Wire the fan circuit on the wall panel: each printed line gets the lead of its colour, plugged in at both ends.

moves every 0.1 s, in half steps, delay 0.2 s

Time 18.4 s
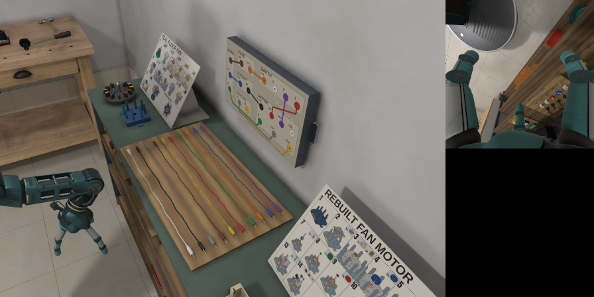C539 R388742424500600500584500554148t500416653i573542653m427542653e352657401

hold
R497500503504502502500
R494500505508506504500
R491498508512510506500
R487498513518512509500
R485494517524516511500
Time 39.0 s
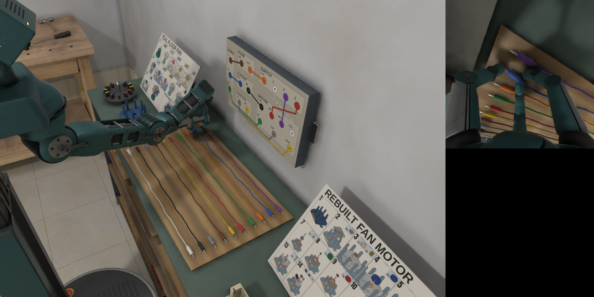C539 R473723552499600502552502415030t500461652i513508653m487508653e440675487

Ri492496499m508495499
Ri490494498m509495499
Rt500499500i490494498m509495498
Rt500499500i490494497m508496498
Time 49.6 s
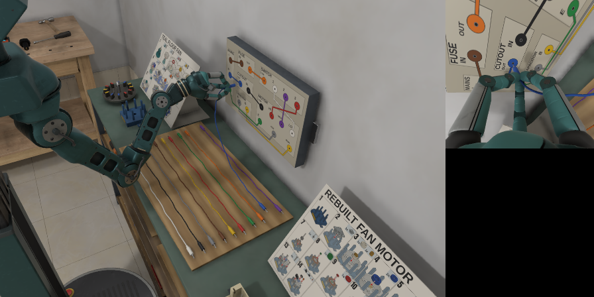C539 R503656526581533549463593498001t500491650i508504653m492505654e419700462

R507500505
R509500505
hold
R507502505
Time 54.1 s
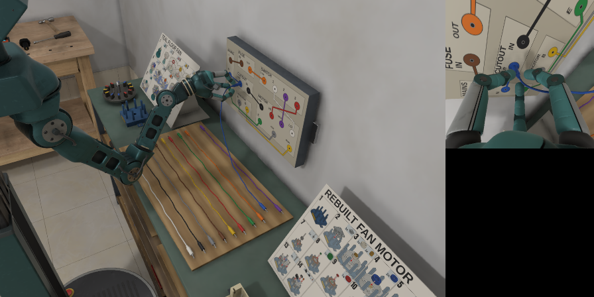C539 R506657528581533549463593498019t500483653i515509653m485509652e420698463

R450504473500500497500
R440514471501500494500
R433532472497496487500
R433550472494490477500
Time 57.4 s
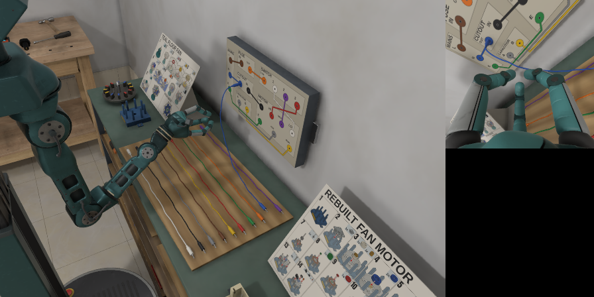C539 R487678505582514556497598480018t500483653i515509653m485509652e392713431

R514504476490498510500
R520498471490500513500
R525510464488502517500
R531514452484502521500
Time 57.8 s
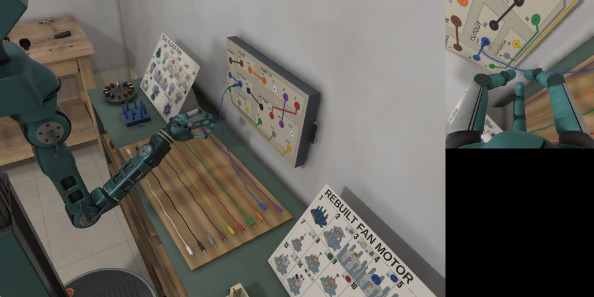C539 R488679503580516557497597477018t500483653i515509653m485509652e392713430

R535516441479500528500
R535514438474496529500
R532510441476496527500
R533508442475496526500
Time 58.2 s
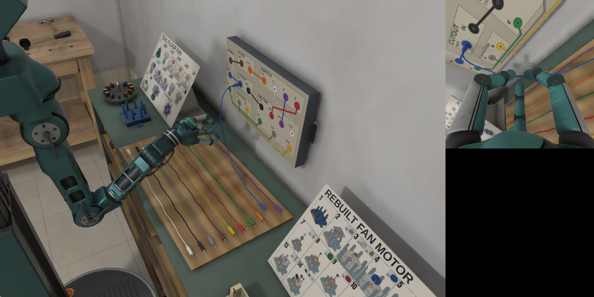C539 R493682493576535555483592465018t500483653i515509653m485509652e395713431

R533510445473496527500
R536510445473496527500
R538512446476496527500
R541514449476494527500
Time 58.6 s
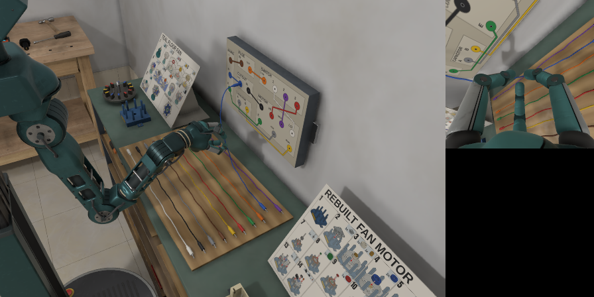C539 R500684481565558548467579449018t500483653i515509653m485509652e408711433

R543516452473494527500
R546518455473496527500
R547520459475496526500
R547522462475496526500
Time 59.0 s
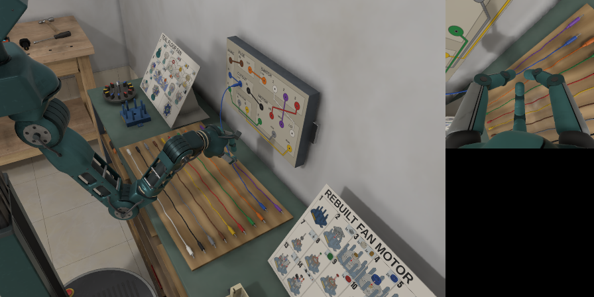C539 R508688469550577538455561435018t500483653i515509653m485509652e425704432

R549526465475496526500
R552530468475496526500
R553532473475496526500
R552534478475496526500
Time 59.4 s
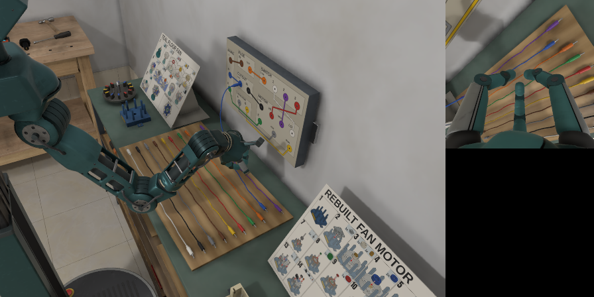C539 R518693461532591525447539425018t500483653i515509653m485509652e441695431

R550540483475496526500
R544544485478496523500
R538546490481496518500
R528544493486498511500
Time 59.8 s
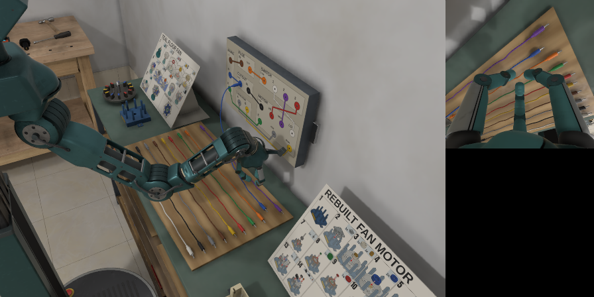C539 R528702455513599508445514418018t500483653i515509653m485509652e453683432

R515540496492498506500
R506526498497500503500
hold
R500502500
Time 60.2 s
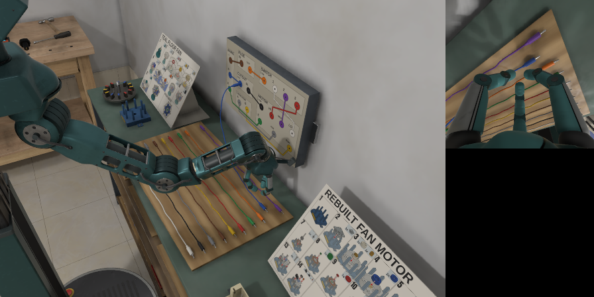C539 R532710454504600500446502416018t500483653i515509653m485509652e459676433

hold
Rt500501500i502501500m501499500
Ri509505499
Ri510506499
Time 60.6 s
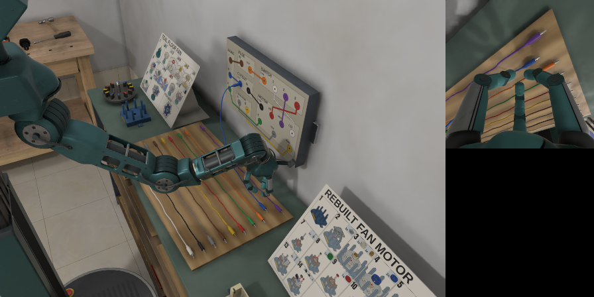C539 R532711453504600500445502416018t500483653i515509653m485508652e459676433

Rt500501500i511506500
Ri513507501
Ri511506501
hold
